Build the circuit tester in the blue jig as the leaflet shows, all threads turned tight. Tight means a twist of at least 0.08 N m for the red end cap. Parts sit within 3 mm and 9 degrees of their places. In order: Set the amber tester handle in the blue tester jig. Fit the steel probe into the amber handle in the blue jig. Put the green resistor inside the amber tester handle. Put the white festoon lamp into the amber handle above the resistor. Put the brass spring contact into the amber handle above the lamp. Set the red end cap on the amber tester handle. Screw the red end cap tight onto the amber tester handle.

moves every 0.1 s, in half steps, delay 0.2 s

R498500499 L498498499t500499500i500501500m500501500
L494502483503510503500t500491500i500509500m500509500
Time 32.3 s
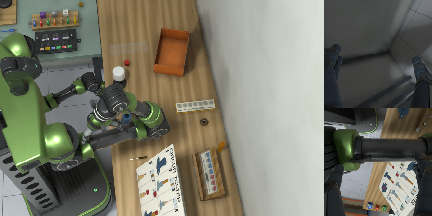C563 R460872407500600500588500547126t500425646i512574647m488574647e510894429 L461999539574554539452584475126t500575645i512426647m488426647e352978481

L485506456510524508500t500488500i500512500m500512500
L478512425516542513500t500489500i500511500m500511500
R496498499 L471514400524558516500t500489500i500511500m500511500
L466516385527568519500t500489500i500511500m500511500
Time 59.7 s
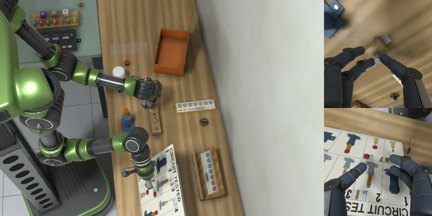C563 R501904375500600500458500591041t500470645i512529647m488529646e415885394 L508945479500600500558500581016t500512646i512468647m488489647e414875482

L497484501
L497456501t500496498
L496424500t500495498
L496396500
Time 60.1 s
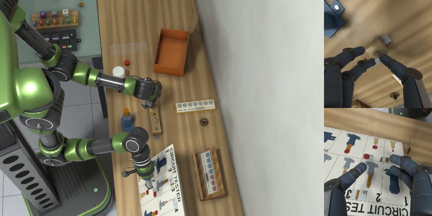C563 R501904375500600500458500591041t500470645i512529647m488529646e415885394 L508943479500600500558500581016t500511646i512468647m488490647e414875482

L485382494500502500500
L470378484500504500500
L447386471500506500500
L428396459500508500500
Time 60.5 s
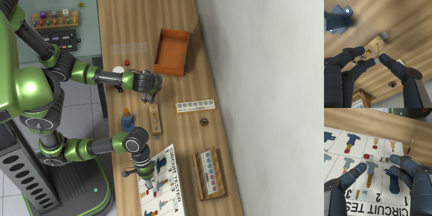C563 R501904375500600500458500591041t500470645i512529647m488529646e415885394 L506925478500600500559500581015t500511645i512468647m488489647e411876482

L414410451500508500500
L407420448500508500500
L407434446500508500500
L409446447499508502500
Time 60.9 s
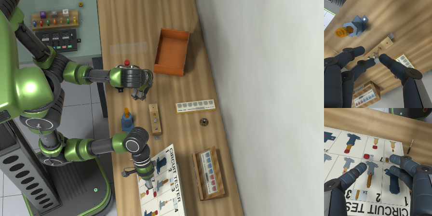C563 R500904375500600500458500591041t500470645i512529647m488529646e415885394 L494909471501600500562499578015t500511645i512468647m488489647e403879481

L420466453499506502500
L432486460499506502500
L451500472
hold
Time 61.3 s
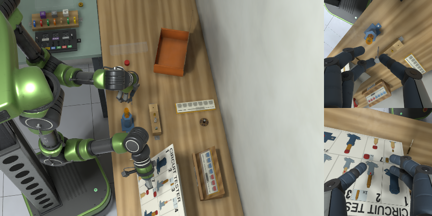C563 R500904375500600500458500591041t500470645i512529647m488529646e415885394 L481903463501600500565499576015t500511645i512468647m488489647e396882481

hold
hold
hold
L497506501495500502500
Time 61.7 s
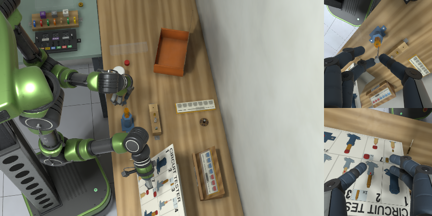C563 R501904375500600500458500591041t500470645i512529647m488529646e415885394 L477903461501600500566500575015t500511645i512468647m488489647e394882481

L497512501490500505500
L497518501
L497524501
L497536501
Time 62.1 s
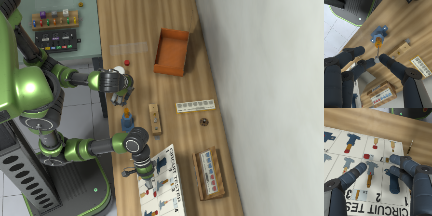C563 R501904375500600500458500591041t500470645i512529647m488529646e415885394 L478905461499600496566504575015t500511645i512468647m488489647e394882481

L497548501
L497558501
L497560501
L497556501
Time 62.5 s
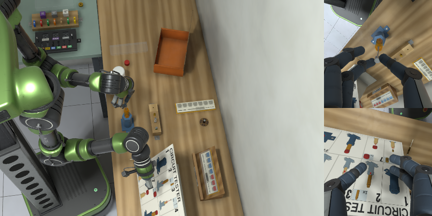C563 R501904375500600500458500591041t500470645i512529647m488529646e415885394 L478912461498600496566505575015t500511645i512468647m488489647e392883483

L497546501
L497532501
L497522501
hold
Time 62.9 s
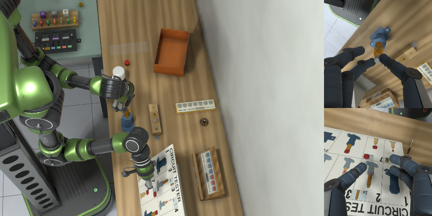C563 R501904375500600500458500591041t500470645i512529647m488529646e415885394 L478920461498600496566505575015t500511645i512468647m488489647e390883483

hold
hold
hold
L497500501
hold
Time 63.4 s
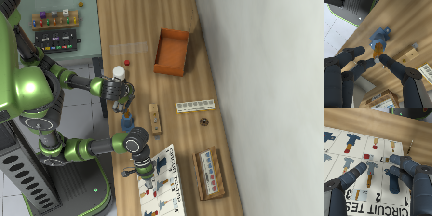C563 R501904375500600500458500591041t500470645i512529647m488529646e415885394 L478922461498600495566505575015t500511645i512468647m488489647e389884484

L497502501
L497504501
L497504501
L497504501
Lt500500501m500502499
Lt500501501m500503499
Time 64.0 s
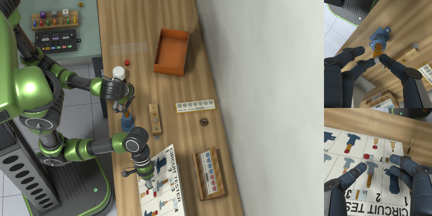C563 R500904375500600500458500591041t500470645i512529647m488529646e415885394 L478923461498600495566505575015t500511645i512468647m488489647e389884484

Lm500503498
Lt500499499m500504498
Lt500498498m500505498
L497502501t500496498m500504500
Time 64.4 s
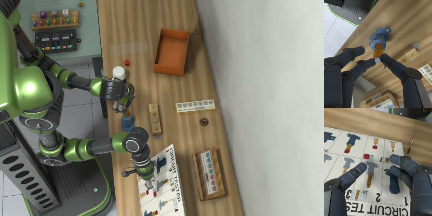C563 R501904375500600500458500591041t500470645i512529647m488529646e415885394 L478923461498600495566505575017t500512646i512468647m488490646e389884484

Lt500495498m500503500
L497498501t500495498m500503500
Lt500495499m500503500
L497500501
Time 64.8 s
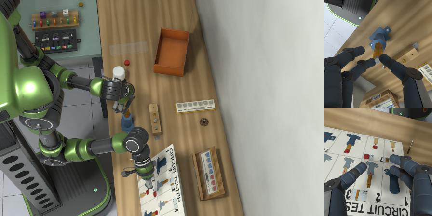C563 R500904375500600500458500591041t500470645i512529647m488529646e415885394 L478923461498600495566505575015t500511645i512468647m488489647e389884484

Lt500496500m500505499
Lt500497500m500506498
Lt500499500m500504499
Lt500500499m500501500
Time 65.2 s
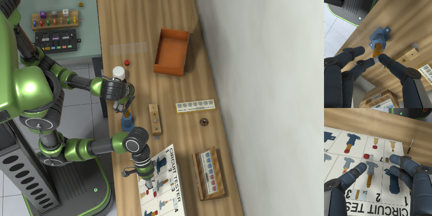C563 R501904375500600500458500591041t500470645i512529647m488529646e415885394 L478923461498600495566505575015t500510646i512468647m488488648e389884484

Lt500501499i500499500m500499500
Lt500502499i500497500m500497500
Lt500503500i500496500m500496500
Lt500503500i500498500
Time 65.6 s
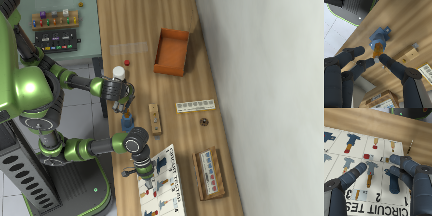C563 R501904375500600500458500591041t500470645i512529647m488529646e415885394 L478923461498600495566505575017t500511645i512467647m488487648e389884484

Li500501500
Lt500504500i500504500m500497499
Lt500507500i500506500m500495499
Li500507500m500496499
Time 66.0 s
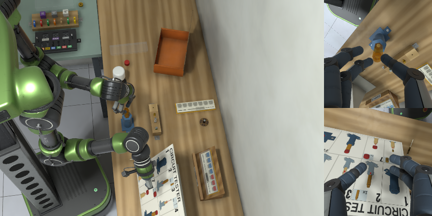C563 R501904375500600500458500591041t500470645i512529647m488529646e415885394 L478923461498600495566505575023t500515645i512466647m488484648e389884484

Li500508499
Li500508499
Li500507500m500501500
Li500505500m500501500
